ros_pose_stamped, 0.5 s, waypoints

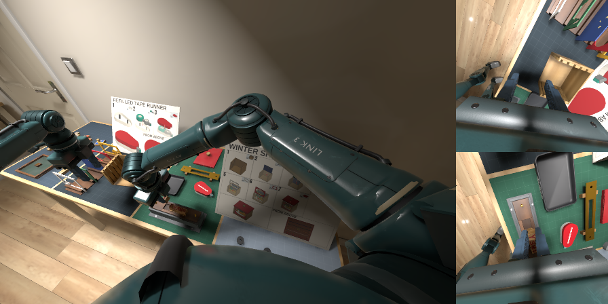R 453 114 116, 19 -2 -98, 81 -56 17, 15. L 597 351 177, -1 0 -100, 96 -29 -1, 54. Base. Head -17 43. Camera 109 -24 608, 70 -21 -68, -29 -96 0
right_pose: {position: {x: 0.4525, y: 0.1140, z: 0.1165}, orientation: {x: 0.880, y: 0.465, z: 0.078, w: 0.053}}
right_gripper: {position: 0.0150}
left_pose: {position: {x: 0.5974, y: 0.3509, z: 0.1766}, orientation: {x: -0.803, y: -0.596, z: 0.002, w: 0.002}}
left_gripper: {position: 0.0538}
base: {forward: 0.0000, left: 0.0000, turn_left: 0.000}
head: {pan: -0.295, tilt: 0.751}

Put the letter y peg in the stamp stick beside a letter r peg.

right_pose: {position: {x: 0.4502, y: 0.1222, z: 0.1008}, orientation: {x: 0.881, y: 0.464, z: 0.080, w: 0.052}}
right_gripper: {position: 0.0084}
left_pose: {position: {x: 0.5974, y: 0.3506, z: 0.1765}, orientation: {x: -0.806, y: -0.592, z: 0.004, w: 0.000}}
